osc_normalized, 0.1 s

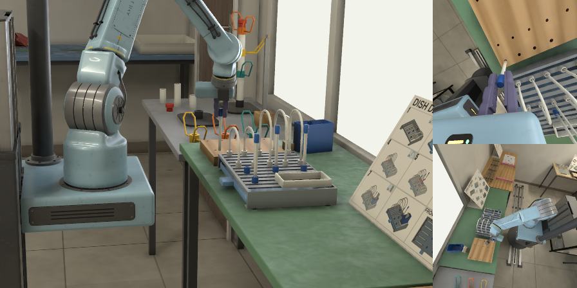R 430 295 122, 6 28 -96, 97 -22 -1, 12. Base. Camera -33 -1624 538, 22 94 -25, 98 -22 2

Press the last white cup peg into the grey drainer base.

[0.002, -0.004, 0.008, 0.000, 0.000, 0.000, 1.00, 0.000, 0.000, 0.000]
